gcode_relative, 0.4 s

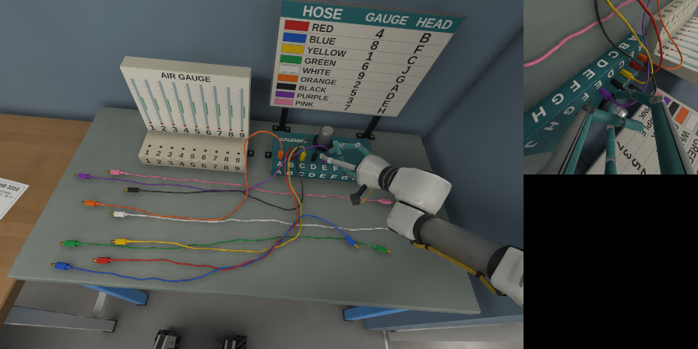R 714 -392 78, 67 47 -57, 47 33 82, 46, tips 0 53 154, 15 9 200, -15 9 200. Base. Camera 236 -191 692, 54 -1 -84, 7 -100 6

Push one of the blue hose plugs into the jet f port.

G91 G1 X-5.0 Y-2.3 Z10.2 A-0.4 B0.6 C0.0 S43.5
